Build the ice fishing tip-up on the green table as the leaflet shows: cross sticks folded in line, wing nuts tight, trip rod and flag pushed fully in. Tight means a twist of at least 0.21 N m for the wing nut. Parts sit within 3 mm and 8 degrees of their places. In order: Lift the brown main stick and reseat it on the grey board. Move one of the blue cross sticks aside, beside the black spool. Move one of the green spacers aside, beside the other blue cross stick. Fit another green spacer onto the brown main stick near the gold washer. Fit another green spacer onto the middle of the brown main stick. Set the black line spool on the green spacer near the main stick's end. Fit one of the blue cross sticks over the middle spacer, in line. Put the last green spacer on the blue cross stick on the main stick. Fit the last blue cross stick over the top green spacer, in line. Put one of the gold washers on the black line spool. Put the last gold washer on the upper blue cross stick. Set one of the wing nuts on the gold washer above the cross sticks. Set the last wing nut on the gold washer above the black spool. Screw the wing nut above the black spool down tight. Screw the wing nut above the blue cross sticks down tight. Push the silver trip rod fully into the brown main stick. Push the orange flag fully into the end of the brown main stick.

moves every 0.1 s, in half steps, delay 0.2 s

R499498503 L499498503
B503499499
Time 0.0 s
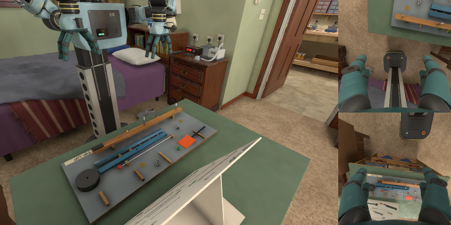C533 R411541417500600500561500579112t519434631i519566631m481566631r481434631e337471432 L485548459500600500439500421112t519566631i519434631m481434631r481566631e494504535

B510496496
R501500502 L501500502 B520492492
B529488489
B538485486
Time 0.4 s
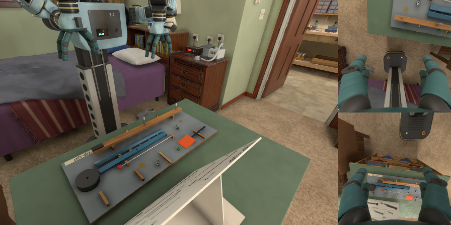C533 R411540415500600500562500578112t519434631i519566631m481566631r481434631e338471431 L485547457500600500438500422112t519566631i519434631m481434631r481566631e495504533

B545482483
B550479480
B553478479
B555477478
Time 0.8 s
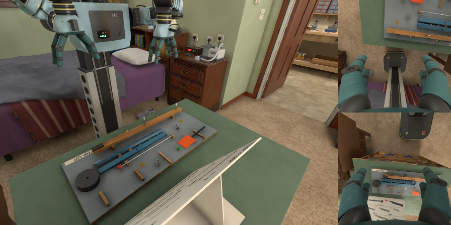C533 R416541398500600500565500576112t519434631i519566631m481566631r481434631e342471419 L491548437500600500435500424112t519566631i519434631m481434631r481566631e503504515

B554478479
B551479480
B546481482
B540483484
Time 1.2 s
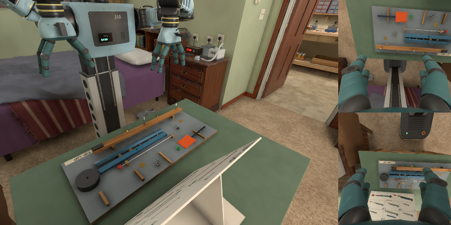C533 R419541375500600500570500572112t519434631i519566631m481566631r481434631e347471401 L497548409500600500430500428112t519566631i519434631m481434631r481566631e513504486

B533487487
B524491491
B513495495
hold
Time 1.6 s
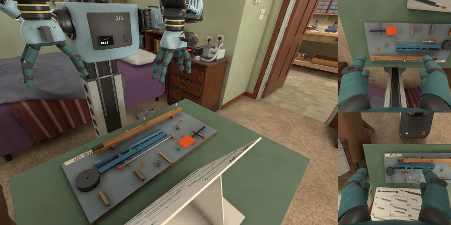C533 R420541358500600500573500568112t519434631i519566631m481566631r481434631e349471387 L500548389500600500427500432112t519566631i519434631m481434631r481566631e520504464

hold
hold
hold
hold
